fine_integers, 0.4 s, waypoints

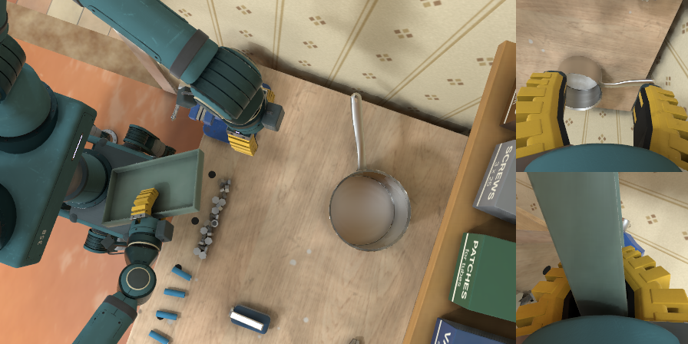R 388 46 996, -25 84 -48, -53 29 79, 3. L 560 230 1255, 17 0 -99, 0 100 0, 55. Camera 618 101 1985, -3 7 -100, 94 34 -1
38803,4570,99612,-9438,24639,15563,309,56046,23022,125545,9,29687,35,5497

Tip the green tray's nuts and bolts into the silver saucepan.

35511,4175,96377,-5745,23698,18198,0,56022,22987,125563,9,29683,49,5321
